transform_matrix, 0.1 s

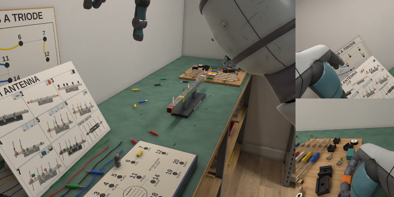R 592 -760 14, 2 62 -79, 100 -2 1, 8, tips 25 37 132, 26 76 135, 9 54 87. L 625 548 452, 42 -7 -91, -89 16 -42, 119, tips 21 14 152, 30 -130 154, 6 -130 154. Base. Camera 286 1056 498, 42 -83 -37, -89 -45 0
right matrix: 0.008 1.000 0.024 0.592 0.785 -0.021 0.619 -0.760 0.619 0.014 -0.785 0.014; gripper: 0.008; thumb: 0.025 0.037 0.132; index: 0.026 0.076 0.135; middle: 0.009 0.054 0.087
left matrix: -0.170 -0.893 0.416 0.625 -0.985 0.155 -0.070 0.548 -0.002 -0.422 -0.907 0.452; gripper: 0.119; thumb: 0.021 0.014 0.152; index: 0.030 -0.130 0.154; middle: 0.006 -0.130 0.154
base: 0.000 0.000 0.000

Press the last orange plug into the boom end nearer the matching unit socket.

right matrix: 0.006 1.000 0.025 0.593 0.785 -0.020 0.619 -0.759 0.619 0.016 -0.785 0.028; gripper: 0.000; thumb: 0.025 0.048 0.128; index: 0.028 0.064 0.130; middle: 0.009 0.054 0.083
left thumb: 0.021 0.013 0.152
